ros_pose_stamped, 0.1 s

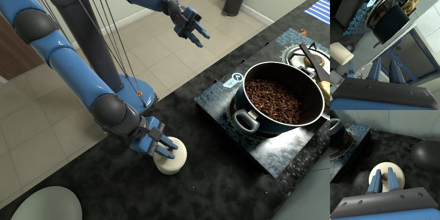R 785 -85 1019, 63 35 -69, 51 -86 3, 19. L 563 244 1109, 99 -12 -6, 13 59 80, 26. Camera 863 -165 1510, -36 28 -89, 62 78 -1
right_pose: {position: {x: 0.7854, y: -0.0847, z: 1.0188}, orientation: {x: -0.885, y: -0.249, z: -0.382, w: 0.090}}
right_gripper: {position: 0.0193}
left_pose: {position: {x: 0.5627, y: 0.2435, z: 1.1092}, orientation: {x: 0.365, y: 0.632, z: 0.266, w: 0.630}}
left_gripper: {position: 0.0264}

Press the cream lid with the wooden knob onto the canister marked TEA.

right_pose: {position: {x: 0.7848, y: -0.0845, z: 1.0117}, orientation: {x: -0.889, y: -0.250, z: -0.374, w: 0.090}}
right_gripper: {position: 0.0593}
left_pose: {position: {x: 0.5644, y: 0.2436, z: 1.1083}, orientation: {x: 0.365, y: 0.632, z: 0.266, w: 0.630}}
